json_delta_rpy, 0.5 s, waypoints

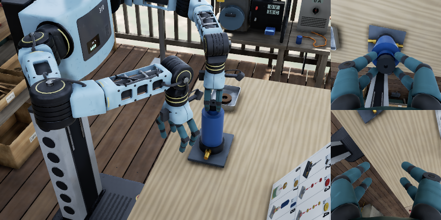R 460 -221 253, 0 0 -100, 87 -50 0, 60, tips 19 -38 131, 19 38 131, -19 38 131, -19 -38 131. L 503 22 208, 0 0 -100, 17 -99 0, 32, tips 18 24 131, 19 -24 131, -19 -24 131, -19 24 131. Base. Camera 739 -1009 1017, -29 73 -62, 94 34 -4

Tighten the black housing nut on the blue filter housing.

{"right": {"grip": 0.54, "thumb": {"thumb_x": 0.0, "thumb_y": -0.3, "thumb_z": -0.1}, "index": {"index_x": 0.0, "index_y": 0.9, "index_z": -0.1}, "middle": {"middle_x": 0.0, "middle_y": 0.6, "middle_z": -0.1}, "ring": {"ring_x": 0.0, "ring_y": -0.7, "ring_z": -0.1}}, "left": {"position": {"x": 0.0, "y": 0.2, "z": 0.1}, "rotation": {"roll": 0.0, "pitch": 0.1, "yaw": -4.3}, "grip": 0.03, "thumb": {"thumb_x": 0.0, "thumb_y": -9.2, "thumb_z": 0.0}, "index": {"index_x": 0.0, "index_y": 10.5, "index_z": 0.0}, "middle": {"middle_x": 0.0, "middle_y": 10.3, "middle_z": 0.1}, "ring": {"ring_x": 0.0, "ring_y": -9.3, "ring_z": 0.0}}, "base": {"forward": -0.1, "left": -0.1, "turn_left": 0.0}}
